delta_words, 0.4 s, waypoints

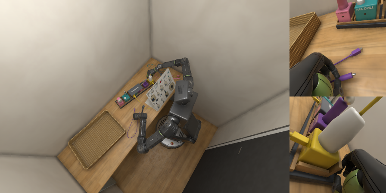R -39 1424 1004, -26 96 4, -92 -23 -31, 0, tips 17 37 107, 19 57 108, 7 43 75, -10 40 66, -21 39 59. L -174 1421 470, 13 97 19, 98 -10 -15, 0, tips 16 -37 106, 19 -51 108, 7 -45 63, -10 -43 56, -22 -42 51. Base. Camera 1449, -6 89 45, 100 7 0

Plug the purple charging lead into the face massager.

R right 0t500500500i500500500m500500500r500500500l500500500 L right 1 up 23 away 16 tipaway 7 cw 1 tipright 14t503485492i503513490m500500500r500501501l501501501 B500500500
